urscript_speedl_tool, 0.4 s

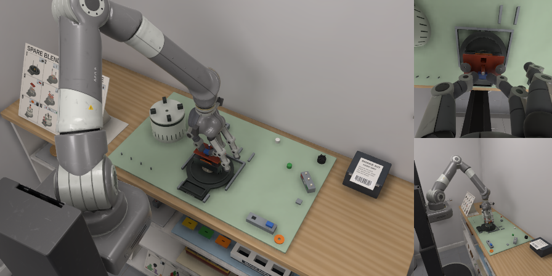R -23 1051 936, 0 100 0, 85 0 -53, 15, tips 0 -22 175, 30 95 176, 0 17 177, -30 95 177. Base. Camera 1197, -2 73 68, 100 2 0

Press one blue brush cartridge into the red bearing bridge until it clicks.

speedl(in_tool([-0.002, 0.001, 0.021, 0.00, 0.00, 0.00]), a=5)
rq_move(254)
set_thumb([0.000, 0.000, 0.000])
set_index([0.000, 0.000, 0.000])
set_middle([0.000, 0.000, 0.000])
set_ring([0.000, 0.000, 0.000])
set_base([0.000, 0.000, 0.000])
